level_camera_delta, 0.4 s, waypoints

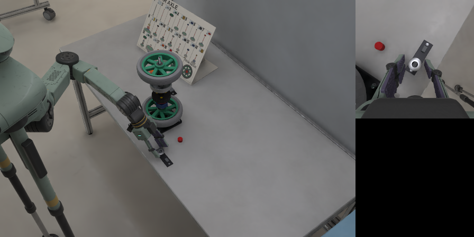R -81 1303 991, 46 87 -20, -39 0 -92, 47. Base. Camera 1334, 0 75 66, 100 0 0

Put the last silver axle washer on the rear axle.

R500500500500500500476 B500500500
